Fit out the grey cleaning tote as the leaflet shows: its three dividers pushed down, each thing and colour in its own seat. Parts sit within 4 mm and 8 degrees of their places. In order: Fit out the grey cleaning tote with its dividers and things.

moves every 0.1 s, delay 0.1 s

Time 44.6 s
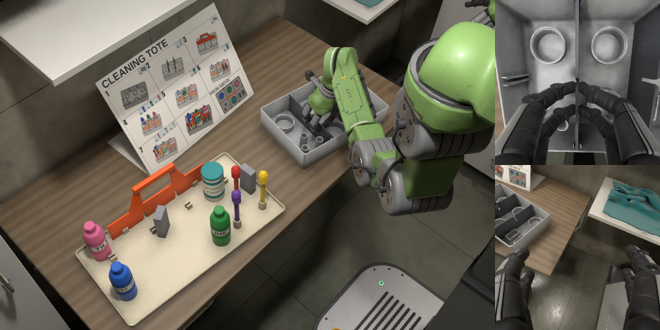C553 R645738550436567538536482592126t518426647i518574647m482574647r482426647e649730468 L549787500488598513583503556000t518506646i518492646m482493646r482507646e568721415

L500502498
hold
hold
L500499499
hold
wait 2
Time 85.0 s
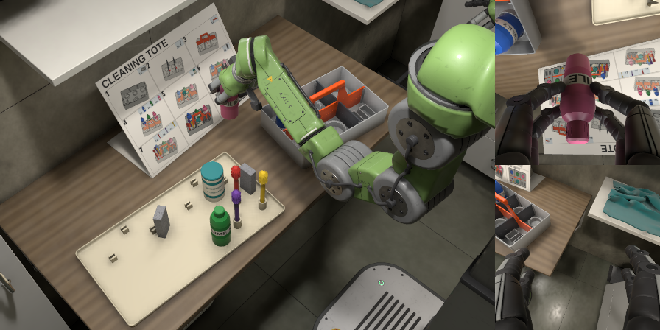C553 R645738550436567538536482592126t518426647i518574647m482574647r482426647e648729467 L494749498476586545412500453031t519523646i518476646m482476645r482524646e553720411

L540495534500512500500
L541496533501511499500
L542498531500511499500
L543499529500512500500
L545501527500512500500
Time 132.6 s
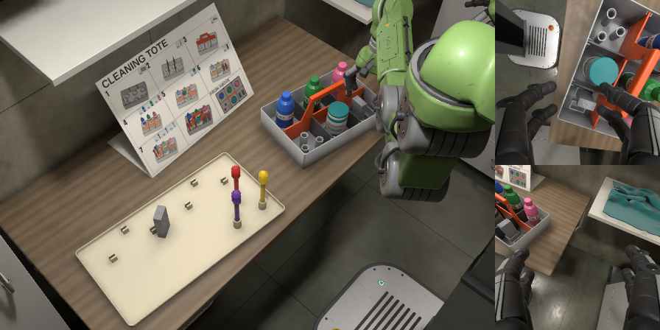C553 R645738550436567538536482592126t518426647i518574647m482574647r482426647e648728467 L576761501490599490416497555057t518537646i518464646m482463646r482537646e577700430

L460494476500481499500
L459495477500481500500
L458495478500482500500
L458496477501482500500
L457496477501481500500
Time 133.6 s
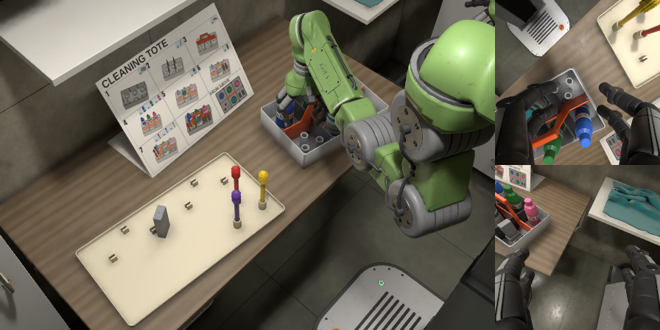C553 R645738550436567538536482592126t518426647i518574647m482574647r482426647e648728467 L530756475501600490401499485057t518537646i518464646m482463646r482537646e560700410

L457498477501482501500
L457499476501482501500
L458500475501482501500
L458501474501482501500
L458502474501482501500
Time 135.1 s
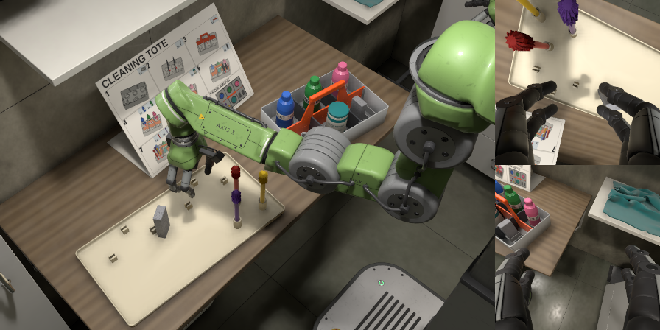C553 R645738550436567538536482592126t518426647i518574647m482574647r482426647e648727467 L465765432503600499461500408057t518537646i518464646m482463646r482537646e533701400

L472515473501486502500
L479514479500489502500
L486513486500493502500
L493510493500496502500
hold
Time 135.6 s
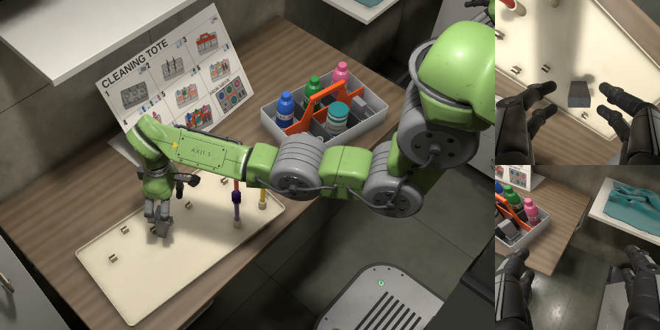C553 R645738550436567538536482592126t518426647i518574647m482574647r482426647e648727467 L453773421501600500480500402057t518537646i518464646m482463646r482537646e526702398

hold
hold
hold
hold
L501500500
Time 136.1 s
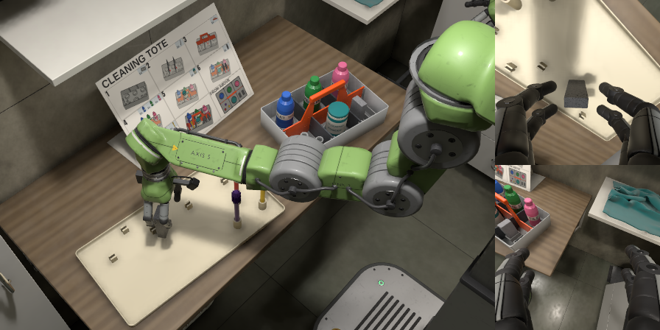C553 R645738550436567538536482592126t518426647i518574647m482574647r482426647e648727467 L453774421500600500482500402057t518537646i518464646m482463646r482537646e526702397

hold
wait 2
L500506500
L500512500501501500500
L501514500
L500511500500500500500
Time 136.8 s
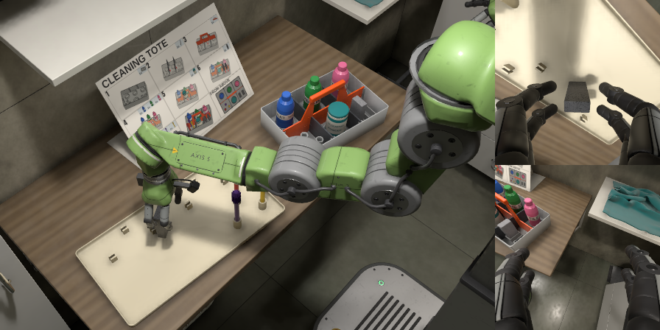C553 R645738550436567538536482592126t518426647i518574647m482574647r482426647e648727467 L453777421500600500481500402057t518537646i518464646m482463646r482537646e526703398

L500506500
L501502499
hold
Lt500497500i500503500m500503500r500497500
Lt500492500i500508500m500508500r500492500
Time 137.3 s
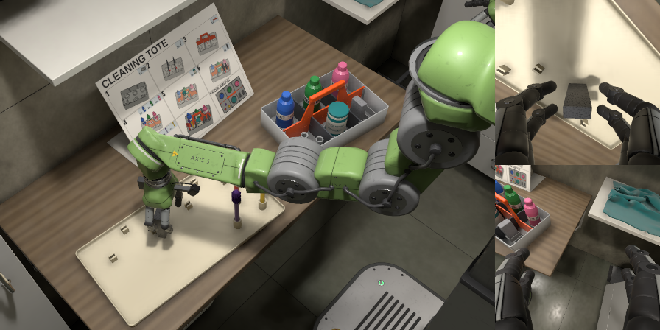C553 R645738550436567538536482592126t518426647i518574647m482574647r482426647e648727467 L453780421500600500481500402056t518536646i518464646m482463646r482537646e525704398

Lt500488500i500512500m500512500r500488500
Lt500488500i500512500m500512500r500488500
Lt500498500i500503500m500502500r500498500
Lt500497498i500506498m500507498r500493498
Lt500497499i500506498m500508498r500492498
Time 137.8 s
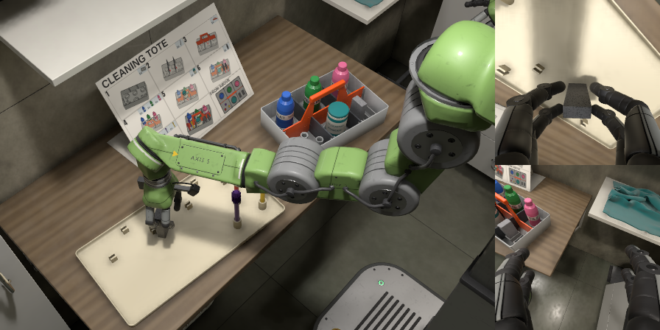C553 R645738550436567538536482592126t518426647i518574647m482574647r482426647e648727467 L453780421500600500481500402033t518525646i518476646m482473646r482527646e525704398

Lt500495499i500507498m500509498r500491498
Lm500509498r500491498
hold
Li500501500
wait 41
L501498499
L500492499
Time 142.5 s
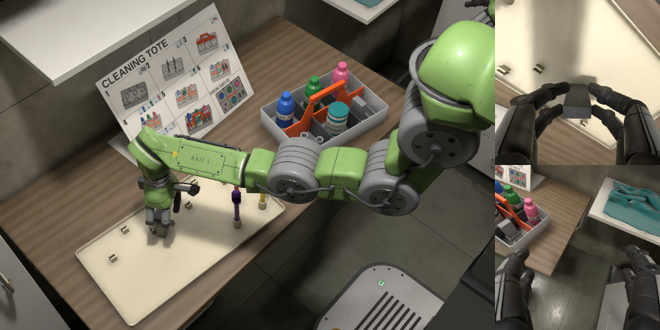C553 R645738550436567538536482592126t518426647i518574647m482574647r482426647e648727467 L453780421500600500481500402021t518520645i518483644m482474646r482527646e525704398

L500485500
L502480502
L507478505500499499500
L515479511500498499500
L523481519501496498500
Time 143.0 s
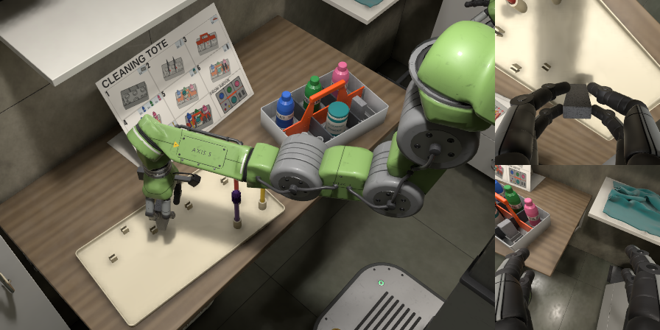C553 R645738550436567538536482592126t518426647i518574647m482574647r482426647e648727467 L455770424500600500482500402021t518520645i518483644m482474646r482527646e528701398

L531482526501495498500
L536482531501494497500
L539483533501494497500
L540483532501494497500
L541484532501493497500
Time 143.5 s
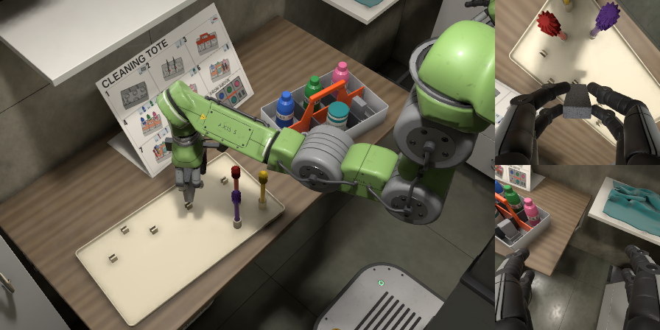C553 R645738550436567538536482592126t518426647i518574647m482574647r482426647e648727467 L474761440503600502493502400021t518520645i518483644m482474646r482527646e539699401

L541485532501493496500
L542487531501493496500
L542488530501493497500e516496505
Re500500500 L543489530502493497500e516504504
Re500499500 L544489530502493497500e515507505
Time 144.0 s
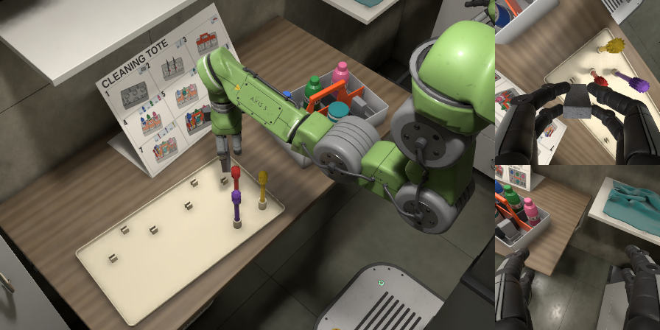C553 R645738550436567538536482592126t518426647i518574647m482574647r482426647e648728467 L496754457507600505506504400021t518520645i518483644m482474646r482527646e549697404

Re500498500 L545490529501493496500e514507505
L545491528501493496500e513503505
Re500498500 L545492527502493497500e513504505
L546492527502493497500e513504505
L547493527502493497500e512501506
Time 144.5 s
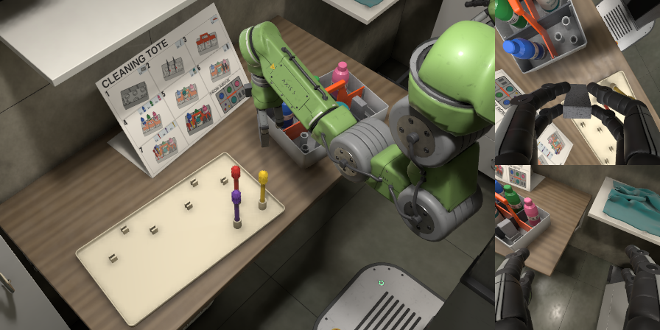C553 R645738550436567538536482592126t518426647i518574647m482574647r482426647e648727466 L520749473510599508519506402021t518520645i518483644m482474646r482527646e557699406

Re500499500 L546493527502493497500e511502507
L546494526502493497500e510502508
L546494526502493497500e510499509
L546494527502493497500e510497510
L546494527502493497500
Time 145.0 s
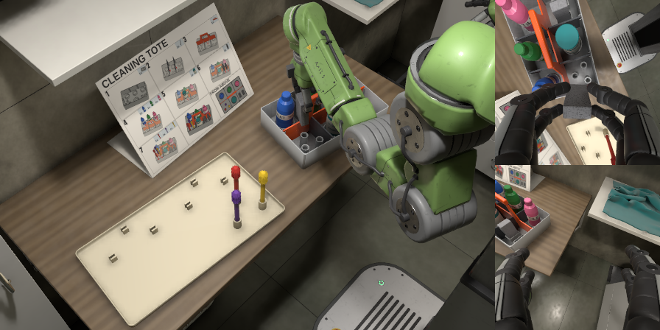C553 R645738550436567538536482592126t518426647i518574647m482574647r482426647e648726466 L544746489513598512532507406021t518520645i518483644m482474646r482527646e563699410

L545496526502493497500
L545496527503493498500
L545499527503493498500
L546503527503493498500
L544508527503492498500
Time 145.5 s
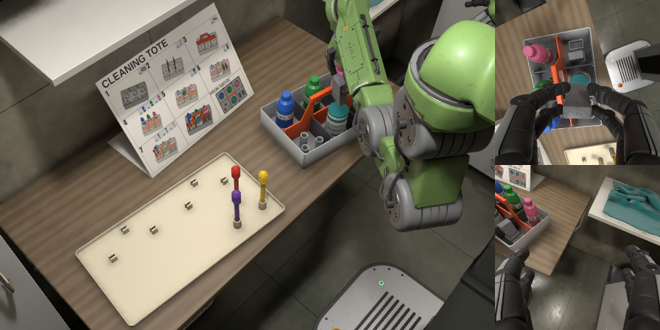C553 R645738550436567538536482592126t518426647i518574647m482574647r482426647e648726466 L566745503514598516543509410021t518520645i518483644m482474646r482527646e568697416

L543514526503492498500
L539522523503492498500
L535527520503492499500
L526530514503494500500
L517529509503496500500
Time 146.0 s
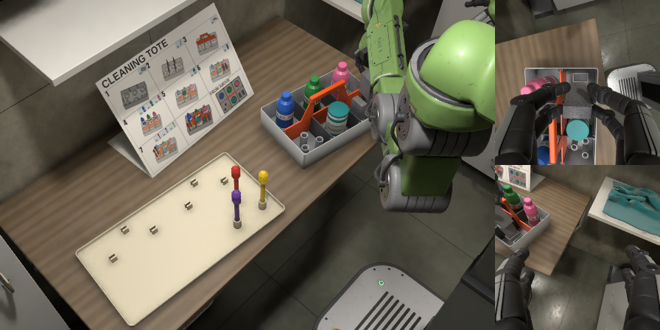C553 R645738550436567538536482592126t518426647i518574647m482574647r482426647e648726466 L588757517513597522557511418021t518520645i518483644m482474646r482527646e576700426

L507528503
L500525499
L498522498
L499517498
L499509499
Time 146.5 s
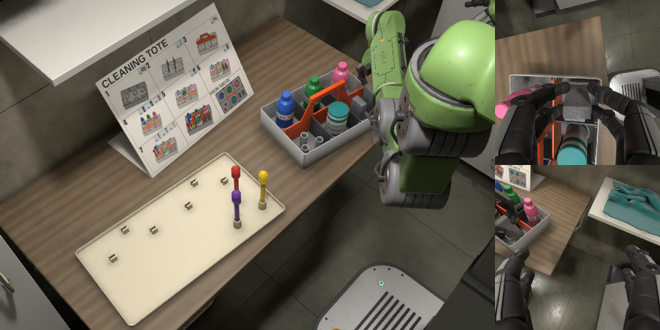C553 R645738550436567538536482592126t518426647i518574647m482574647r482426647e648726466 L589770518513596523558512419021t518520645i518483644m482474646r482527646e576704426

hold
hold
hold
hold
hold
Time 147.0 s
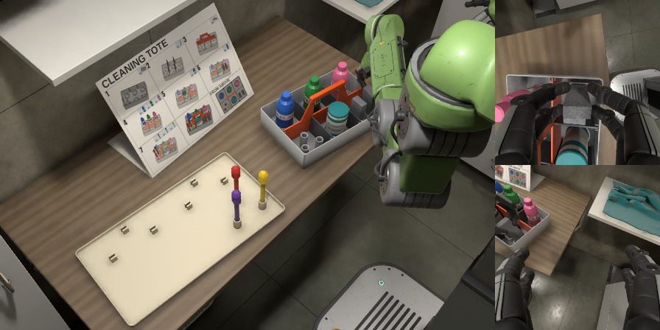C553 R645738550436567538536482592126t518426647i518574647m482574647r482426647e648726466 L589771518513596524558512419021t518520645i518483644m482474646r482527646e576705426

L499499498
L499499497
hold
hold
hold
L500500499500499499500
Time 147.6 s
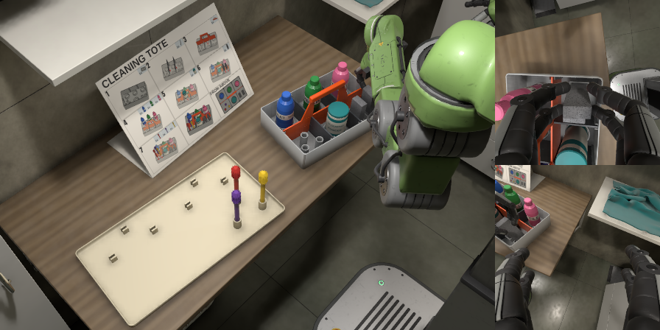C553 R645738550436567538536482592126t518426647i518574647m482574647r482426647e648726466 L589771518513596524558512419021t518520645i518483644m482474646r482527646e576705426

L500502499501499499500
L500503499501499499500
L500504498
L499504498
L499502497
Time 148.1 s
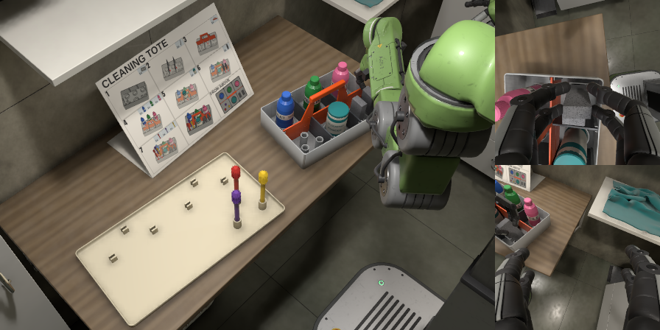C553 R645738550436567538536482592126t518426647i518574647m482574647r482426647e648726466 L589773518514596524559512420021t518520645i518483644m482474646r482527646e576706425

L498500497
L497499496
L496500495
L499500495499500500500
L502499497498500501500
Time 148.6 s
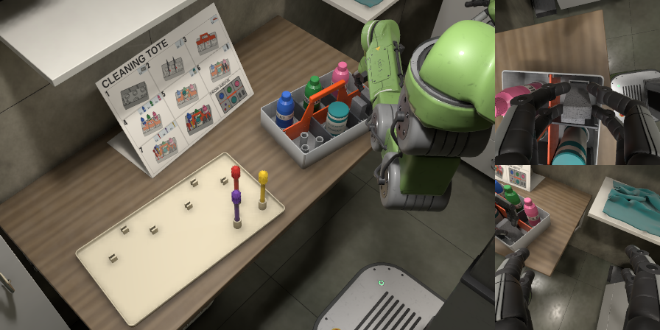C553 R645738550436567538536482592126t518426647i518574647m482574647r482426647e648726466 L588773517514596524559512420021t518520645i518483644m482474646r482527646e575706424

L504499500496500503500
L505501502494500504500
L505501503494500503500
L503501503494500503500
L503502503494500503500
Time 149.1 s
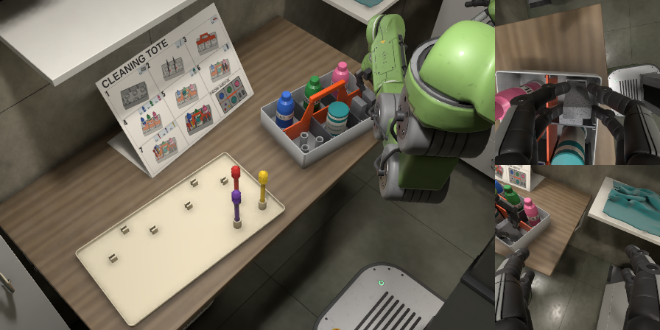C553 R645738550436567538536482592126t518426647i518574647m482574647r482426647e648727466 L590774517509598516559507420021t518520645i518483644m482474646r482526646e578702432

L503502503494500503500
L503501503494500503500
L503501503495500503500
L503502503496500503500
L503503503495500503500
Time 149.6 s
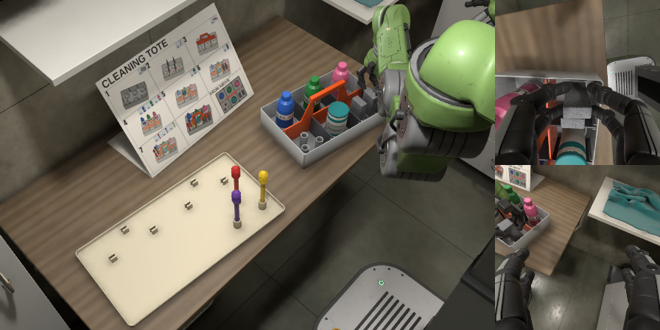C553 R645738550436567538536482592126t518426647i518574647m482574647r482426647e648727466 L591776520503600505558502419021t518520645i518483644m482474646r482526646e580696442

Re501499501 L502503503e504497515
Re501498501 L501502502e502504508
L501503501500500500500
L501503501
L500504500
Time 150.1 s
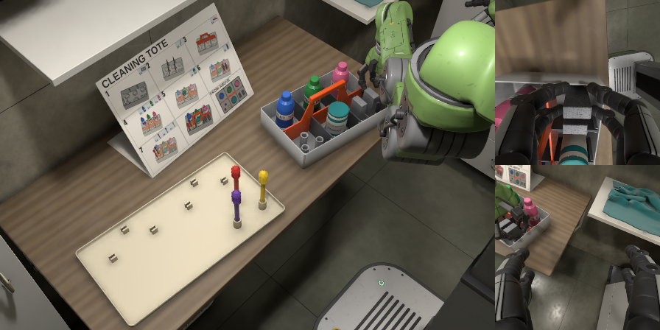C553 R645738550436567538536482592126t518426647i518574647m482574647r482426647e648726466 L592778522501600501558500419021t518520645i518483644m482474646r482526646e582696447

L500504500
L500503500
hold
hold
hold
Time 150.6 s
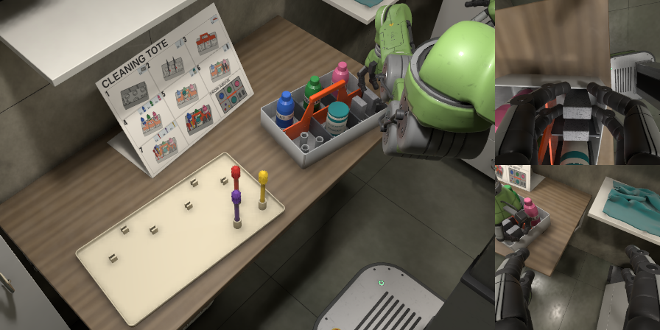C553 R645738550436567538536482592126t518426647i518574647m482574647r482426647e648726466 L592780522501600501558500419021t518520645i518483644m482474646r482526646e582696448

Li500499500m500508498r500492498
Lt500505500i500494501m500503499r500497499
Lt500510501i500488502m500497500r500503500
Lt500511501i500487502m500495500r500505500
Lm500495500r500506500
Lr500504501
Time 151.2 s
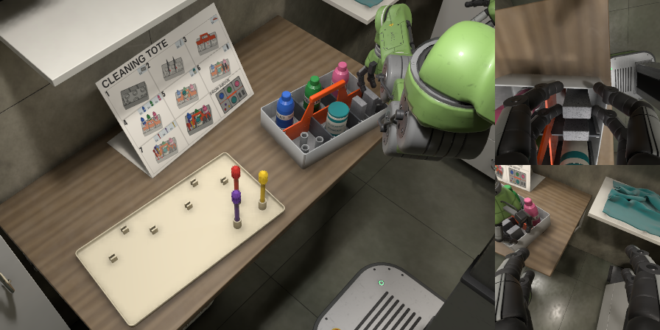C553 R645738550436567538536482592126t518426647i518574647m482574647r482426647e648726466 L592780522501600501558500419045t518531646i518470646m482469646r482531646e582696448

hold
Li500499500
L500495498
L500489499r500499499
L499484497e499502495
L496481491500499500500e497509488
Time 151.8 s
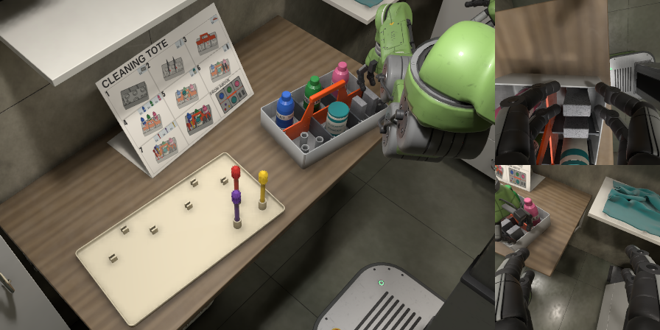C553 R645738550436567538536482592126t518426647i518574647m482574647r482426647e648726466 L592777522501600501558500419047t518532646i518468647m482468646r482532647e581696446

L491483482500498500500t500496500i500504500m500504500r500496500
L485485473501497499500t500497500i500505499
L479487465501496499500t500500501i500501500m500501500r500499500
L472488461500495499500t500499500i500502500m500501500r500499500
L467489460500494498500t500495499i500506499m500507499r500493499
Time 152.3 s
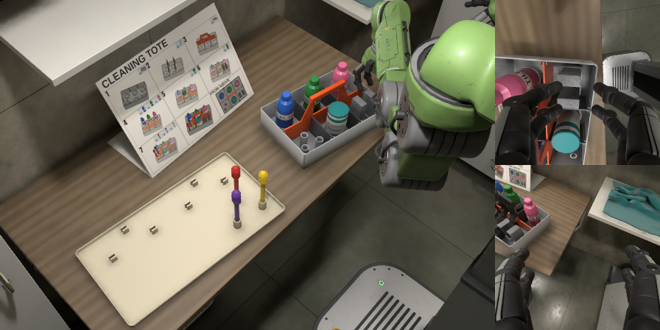C553 R645738550436567538536482592126t518426647i518574647m482574647r482426647e648726466 L584769510502600504563502422042t518530647i518471646m482470646r482529646e576703429

L463490461500494498500t500499500i500501500m500501500r500499500
L460491464500494499500t500496499i500506499m500506499r500494499
L458492466500495499500t500502501i500497501m500498501r500502501
L457493468500495499500
L457493469500495499500e491504475
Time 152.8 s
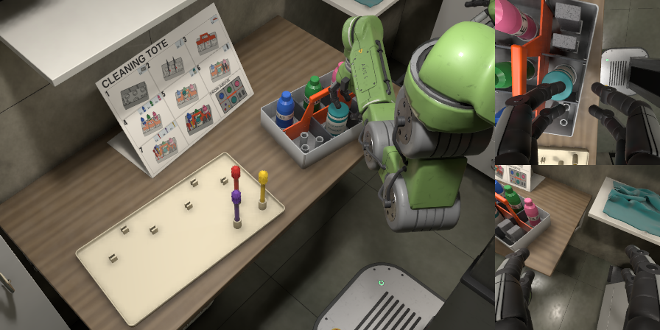C553 R645738550436567538536482592126t518426647i518574647m482574647r482426647e648726466 L564764491505600506570501429036t518527646i518475646m482474646r482525646e570706409

L456493469501494499500r500502500e492504477
L455493469501495499500e493502480
L455493470500495499500e493500483
L455493470500495499500
L455494471501494499500
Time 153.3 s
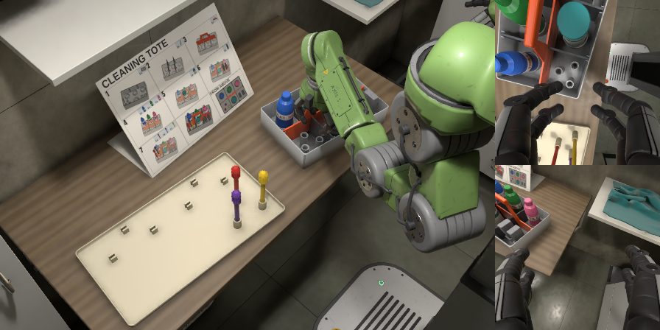C553 R645738550436567538536482592126t518426647i518574647m482574647r482426647e648726466 L543760477507599509576501435040t518528647i518472647m482472647r482528647e567707400

L455494471501494499500
L455493470501495500500
L455494471501495500500
L455494471501495499500
L456494471501495499500
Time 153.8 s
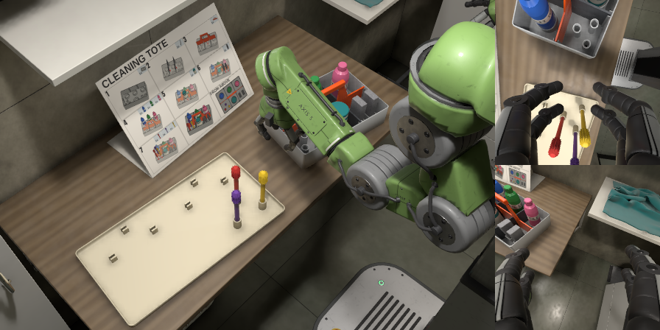C553 R645738550436567538536482592126t518426647i518574647m482574647r482426647e648726466 L519757462508599512582500443040t518528647i518472647m482472647r482528647e563706395

L459495473501495500500
L464497476501496500500
L472501482500497500500e488502501
Re500501501 L481505487500497501500e491506501
L489506492
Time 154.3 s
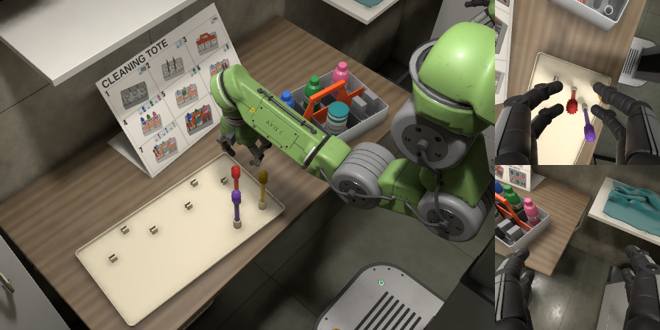C553 R645738550436567538536482592126t518426647i518574647m482574647r482426647e648726466 L498756448509598515587500450040t518528647i518472647m482472647r482528647e555706395

L496503496
L500501499500500500500
hold
hold
hold
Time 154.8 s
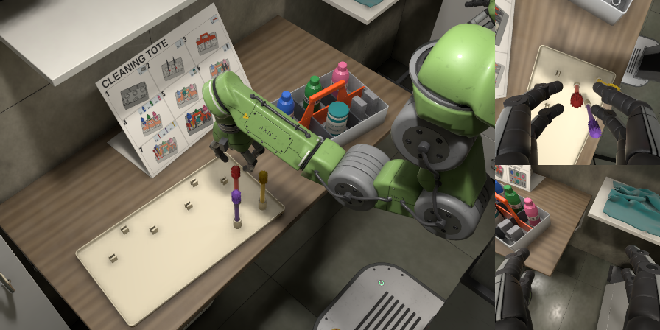C553 R645738550436567538536482592126t518426647i518574647m482574647r482426647e648726466 L496757447509599515587500451040t518528647i518472647m482472647r482528647e554706395

hold
hold
L501500499
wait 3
Re499495498 L500504500
L499509500
L499514499
